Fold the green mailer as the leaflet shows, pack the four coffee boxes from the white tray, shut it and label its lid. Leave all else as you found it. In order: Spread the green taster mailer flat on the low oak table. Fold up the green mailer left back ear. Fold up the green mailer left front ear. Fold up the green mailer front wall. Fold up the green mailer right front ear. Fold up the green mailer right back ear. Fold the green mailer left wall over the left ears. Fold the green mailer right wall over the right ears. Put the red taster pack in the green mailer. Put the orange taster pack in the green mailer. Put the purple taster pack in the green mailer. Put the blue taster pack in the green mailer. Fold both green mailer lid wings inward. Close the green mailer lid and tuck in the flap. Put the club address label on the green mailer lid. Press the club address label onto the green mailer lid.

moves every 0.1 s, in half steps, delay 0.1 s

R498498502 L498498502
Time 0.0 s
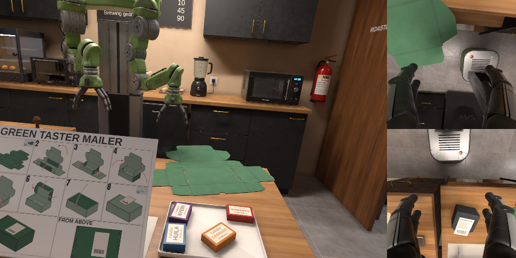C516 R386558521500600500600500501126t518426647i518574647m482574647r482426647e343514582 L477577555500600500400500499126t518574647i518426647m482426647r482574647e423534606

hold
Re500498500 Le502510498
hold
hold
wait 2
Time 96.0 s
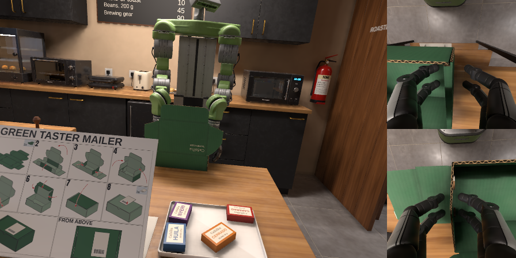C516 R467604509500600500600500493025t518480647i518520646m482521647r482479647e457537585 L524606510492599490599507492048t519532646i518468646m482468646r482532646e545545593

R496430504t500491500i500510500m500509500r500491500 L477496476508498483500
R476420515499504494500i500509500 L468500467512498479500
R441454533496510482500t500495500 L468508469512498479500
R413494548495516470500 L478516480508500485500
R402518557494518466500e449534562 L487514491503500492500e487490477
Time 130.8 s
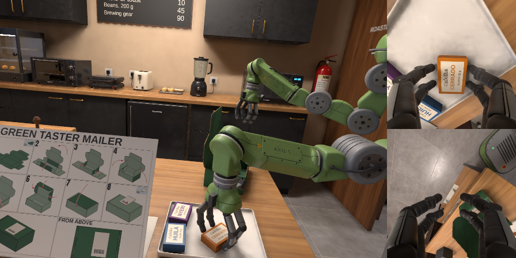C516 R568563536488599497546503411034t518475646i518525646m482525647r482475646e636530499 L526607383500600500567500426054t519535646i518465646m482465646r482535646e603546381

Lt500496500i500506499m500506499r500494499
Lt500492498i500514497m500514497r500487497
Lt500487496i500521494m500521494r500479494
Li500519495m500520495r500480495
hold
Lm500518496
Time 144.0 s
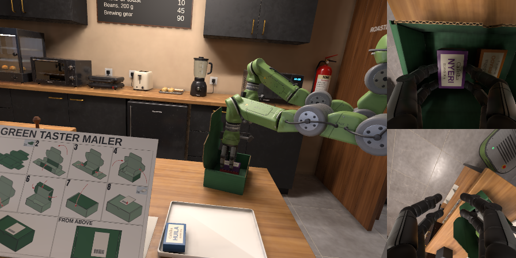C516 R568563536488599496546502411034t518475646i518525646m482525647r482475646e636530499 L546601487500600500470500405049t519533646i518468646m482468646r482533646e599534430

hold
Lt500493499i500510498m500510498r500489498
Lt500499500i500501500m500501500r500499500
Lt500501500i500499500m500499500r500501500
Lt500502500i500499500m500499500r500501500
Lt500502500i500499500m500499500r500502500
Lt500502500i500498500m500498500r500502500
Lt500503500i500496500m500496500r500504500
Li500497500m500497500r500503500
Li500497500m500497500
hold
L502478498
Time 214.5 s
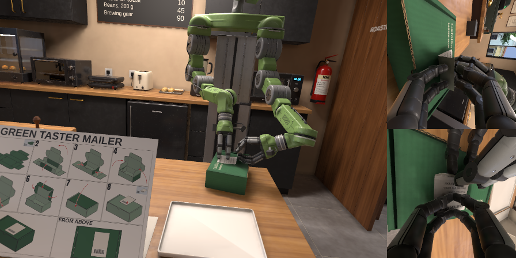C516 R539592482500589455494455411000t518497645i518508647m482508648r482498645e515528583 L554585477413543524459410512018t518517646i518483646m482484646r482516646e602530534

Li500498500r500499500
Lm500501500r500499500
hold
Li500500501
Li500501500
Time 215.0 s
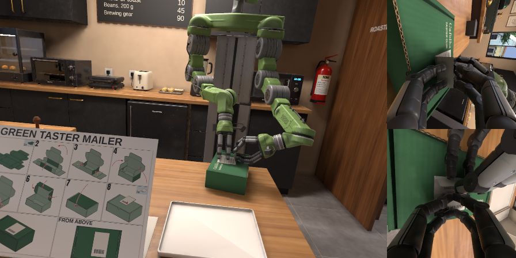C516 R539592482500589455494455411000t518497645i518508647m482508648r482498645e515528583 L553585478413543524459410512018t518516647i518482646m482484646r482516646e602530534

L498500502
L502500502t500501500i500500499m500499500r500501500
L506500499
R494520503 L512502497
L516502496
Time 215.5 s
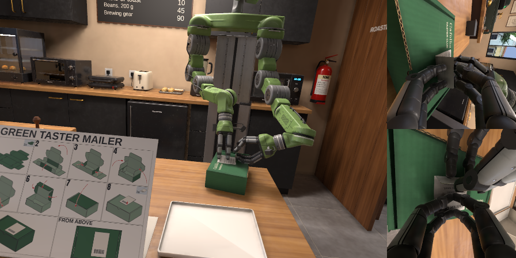C516 R539592482500589455494455411000t518497645i518508647m482508648r482498645e515528583 L554585478413543524459410512018t518516647i518482646m482484646r482517647e603530534

L517502494i500501501
L519502494
L519502494
L519500494
L517498494
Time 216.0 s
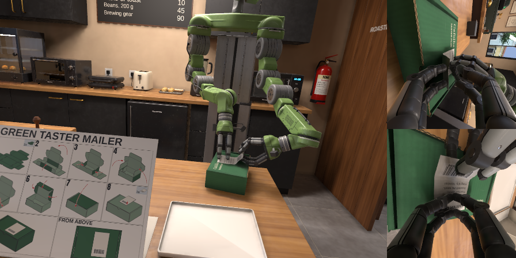C516 R539592482500589455494455411000t518498645i518508647m482508648r482498645e515528583 L559586476413542524459409511017t518517647i518483647m482483646r482517647e605529531

L517494494e509498495
L514494496e506502497
Le504502500
hold
hold
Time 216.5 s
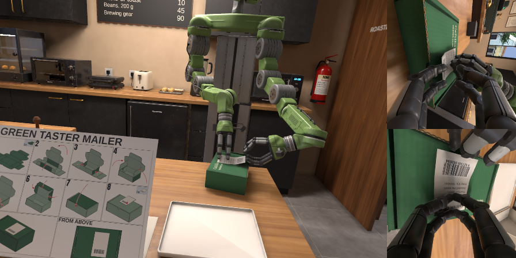C516 R539592482500589455494455411000t518498645i518508647m482508648r482498645e515529583 L562585475413543524459409512017t518517647i518483647m482483646r482517647e607528531

hold
L498500498
L498502496
hold
L498500498
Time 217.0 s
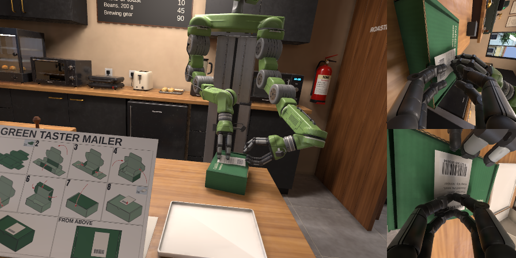C516 R539592482500589455494455411000t518498645i518508647m482508648r482498645e515529583 L562585475413543524459410512017t518517647i518483647m482483646r482517647e607528530

hold
hold
L523464491498498484500t500505500i500495500m500495500r500505500
L548428480498496466500t500511500i500489500m500489500r500510500
L563410473499490454500t500516500i500484500m500484500r500515500e504456516
R498520504502500502500 L563416471504486447500t500517500i500482500m500482500r500517500
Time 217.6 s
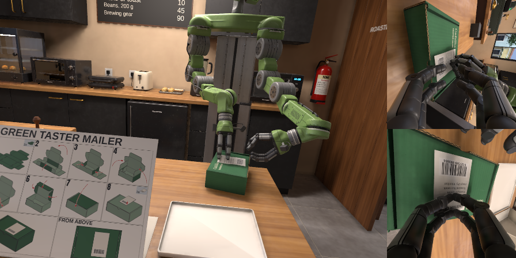C516 R539592482500589455494455411000t518498645i518508647m482508648r482498645e515529583 L569576472420556521445417511030t518524647i518477647m482477647r482523647e607523533

R518518496 L559418473510478445500r500513500
R539516488502500502500 L550422478515474450500m500493500
R553516484 L531450488511482469500
R555514486502500502500 L514480496
R555512488502500502500 L504498502502500498500
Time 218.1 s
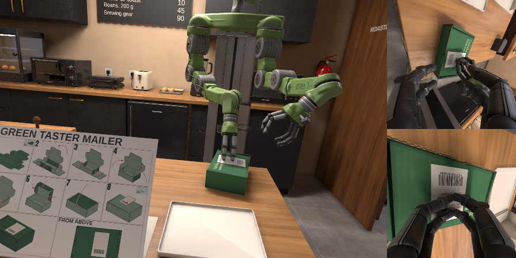C516 R545592480499589455494455411000t518498645i518508648m482508648r482498645e519527579 L581560467442580515418442495060t518538647i518462647m482463647r482537647e606512534

R552510494502500502500
R534510518
R515508543
R483508546r500510495
R455508533
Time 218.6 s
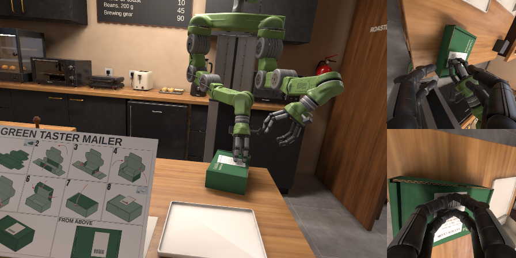C516 R556592482498590456494456411000t518498645i518508648m482508648r482498645e522526580 L582560466443581516418443494060t518538647i518462647m482462647r482538647e606511534

R440510523
R438510519
R439510513
R444512504
R456512483
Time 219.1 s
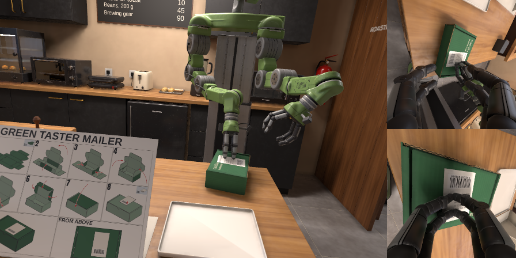C516 R543592485498590455494455411000t518498645i518508648m482508648r482498645e516528585 L582560467443581516418443494060t518538647i518462647m482462647r482538647e606511534

R468512463
R476512450
R482512450
R505512459
R529512473
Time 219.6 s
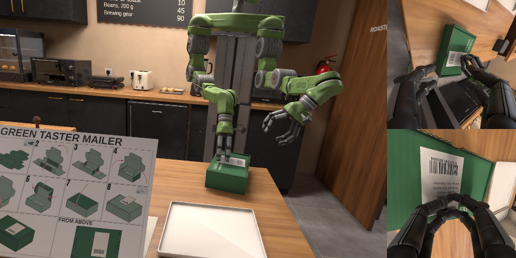C516 R537592475498590456494456410000t518498645i518508648m482508648r482498645e517526575 L582560467443581515418443494060t518538647i518462647m482462647r482538647e606511533

R547512485
R553512490
R555510490
R551504492
R525468503
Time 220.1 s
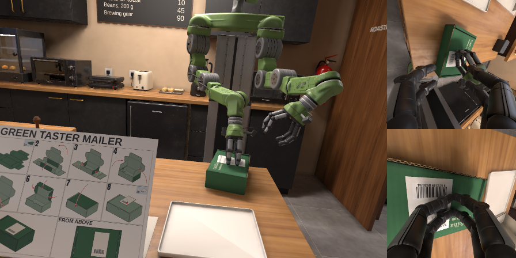C516 R550592470497590456494456410000t518498645i518508648m482508648r482498645e524522568 L582560467443581515418443494060t518538647i518462647m482462647r482538647e606511534

R494428517502498500500
R459412529504496500500
R436422539508494499500
R423436545512492501500
R417442546514490500500
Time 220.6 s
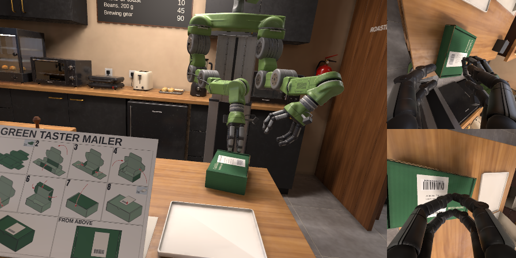C516 R544576475499591459497459409000t518496646i518507647m482508648r482497645e518519575 L582560467443581516418443494060t518538647i518462647m482462647r482538647e606511534

R415446546514490500500
R417448546514490500500e466498522 Le500498498
R417446548514490500500t500502499i500492497m500492496r500503499
R421450545514492500500t500501499i500493497r500502499
R447466530510494501500m500493497r500502499
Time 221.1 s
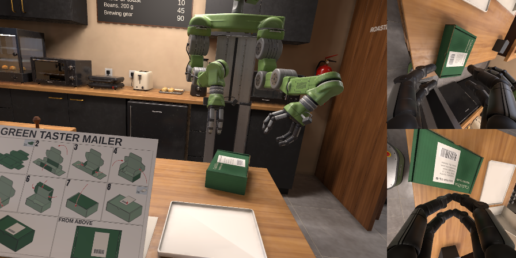C516 R525564486502595468505468405000t518496646i518507648m482508648r482497645e510517581 L582560467443581516418443494060t518538647i518462647m482462647r482538647e606511534

R476486515i500494497
R494498505502500502500i500494497
L500500502
Rm500494497r500503498
hold
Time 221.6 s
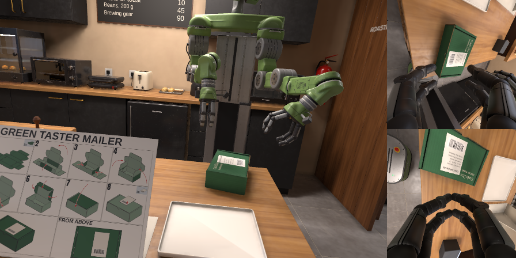C516 R518560490502596473508472404000t518495646i518507647m482507647r482495646e508515582 L582560467443581516418443494060t518538647i518462647m482462647r482538647e606511534

Rt500502498
R496498504 L499496506
Rt500502499 L499496506
Rr500503499
R498498502i500495498
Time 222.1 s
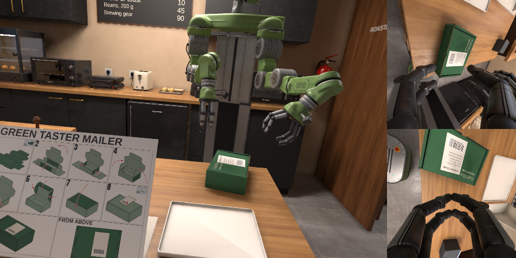C516 R518559490502596473508473404000t518494646i518507647m482507647r482494646e508515582 L582560467443581515418443494060t518538647i518462647m482462647r482538647e606511534

hold
Rt500502499
R483496508500498500500t500500499i500498498m500498498r500501499
R450490520504492500500t500489501i500509500m500509500r500489501
R425484529506486499500t500476501i500523500m500523500r500476501
R413482532506484501500t500473500i500527500m500528500r500472501
R413484532506484501500i500521500m500521500r500479500
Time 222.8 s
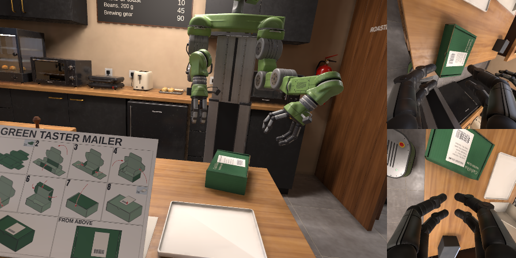C516 R507557494504597475514475404024t518478647i518519647m482519647r482481647e505514584 L582560467443581516418443494060t518538647i518462647m482462647r482538647e606511534

R415484530506484501500t500492500r500490500
R430488526506486501500i500504500m500503500
R463492514i500501500
R489496505t500501500
hold
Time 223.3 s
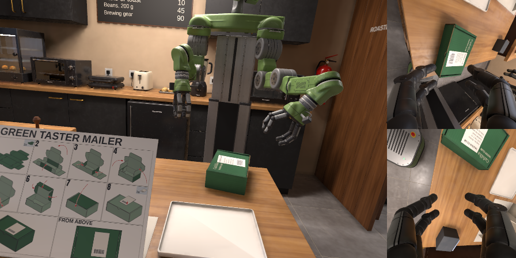C516 R491554499506598480525479405052t518466647i518534647m482534647r482466647e499514585 L582560467443581515418443494060t518538647i518462647m482462647r482538647e606511534

Rt500501500i500499500m500499500r500501500
hold
hold
R500500502
R502500502
hold
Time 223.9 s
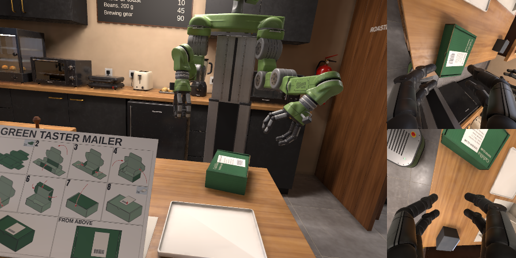C516 R491554499505598480524479405051t518467647i518533647m482533647r482467647e499514585 L582560467443581516418443494060t518538647i518462647m482462647r482538647e606511534

hold
hold
hold
hold
hold
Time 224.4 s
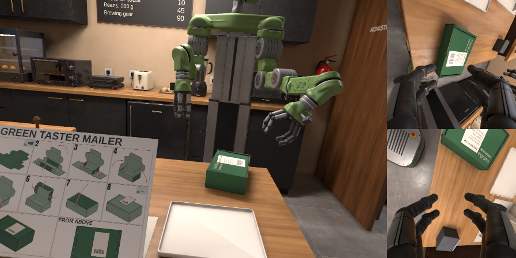C516 R492554499505598480524479405051t518467647i518533647m482533647r482467647e499514585 L582560467443581515418443494060t518538647i518462647m482462647r482538647e606511534

hold
hold
hold
hold
hold
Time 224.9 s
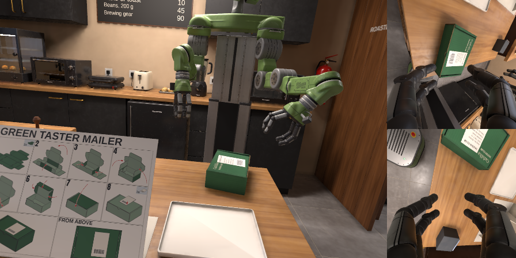C516 R492554499505598480524479405051t518467647i518533647m482533647r482467647e499514585 L582560467443581516418443494060t518538647i518462647m482462647r482538647e606511534

done
